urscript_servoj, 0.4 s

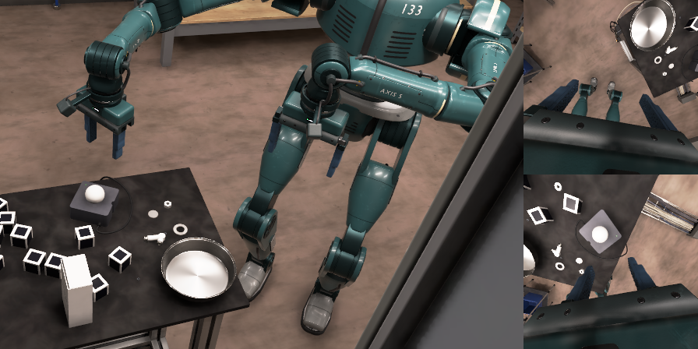R joints 60 48 -47 70 -115 102 -157, 538 -401 152, -1 0 -100, -19 -98 0, 60. L joints 96 9 -84 78 94 -98 69, 481 -12 276, 0 0 -100, 0 -100 0, 110. Torso joints 391. Camera 1404 130 1076, -71 -16 -68, -38 91 18
servoj([1.0550, 0.8308, -0.8188, 1.2242, -2.0149, 1.7801, -2.7326]) # right
rq_move(115) # right
servoj([1.6743, 0.1599, -1.4635, 1.3609, 1.6448, -1.7128, 1.2123]) # left
rq_move(0) # left
set_torso([0.391])

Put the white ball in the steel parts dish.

servoj([1.1105, 0.6662, -0.8801, 0.9358, -2.0974, 1.6602, -2.7708]) # right
